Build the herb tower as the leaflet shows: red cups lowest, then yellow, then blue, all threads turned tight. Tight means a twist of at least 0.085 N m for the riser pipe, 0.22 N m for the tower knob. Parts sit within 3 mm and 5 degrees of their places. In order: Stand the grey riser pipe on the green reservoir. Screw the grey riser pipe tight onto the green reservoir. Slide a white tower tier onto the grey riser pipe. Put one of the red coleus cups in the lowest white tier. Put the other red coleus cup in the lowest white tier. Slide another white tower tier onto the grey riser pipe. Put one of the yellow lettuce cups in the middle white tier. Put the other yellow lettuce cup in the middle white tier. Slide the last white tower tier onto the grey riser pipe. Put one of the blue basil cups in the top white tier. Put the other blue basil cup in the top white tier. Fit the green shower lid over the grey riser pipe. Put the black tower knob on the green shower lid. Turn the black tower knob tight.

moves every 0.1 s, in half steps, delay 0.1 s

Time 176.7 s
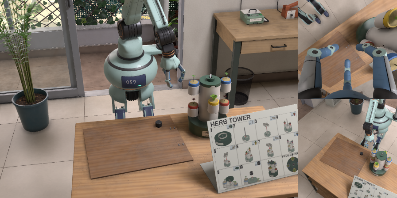C531 R521730657513599509570497428051t500467647i529517646m471517647e485616716

R468552500491444505500
R466552494491442505500
R468552488491442505500
R472552484491442505500
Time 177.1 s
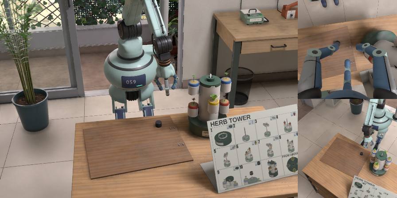C531 R514740656507600507591496459051t500467647i529516646m471517647e486619711

R473550481493442504500
R473550477492444502500
R472554472492444502500
R478566474493448504500
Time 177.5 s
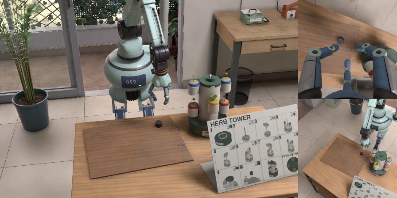C531 R507752651502600503600498507051t500467647i529516646m471517647e486625704

R481574479493458504500
R489564488495476503500
R495546496498490501500
R500524500
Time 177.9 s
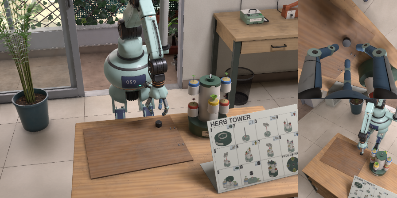C531 R505765648500600500596500527051t500467647i529516646m471517647e488633697

R500510500
hold
hold
hold
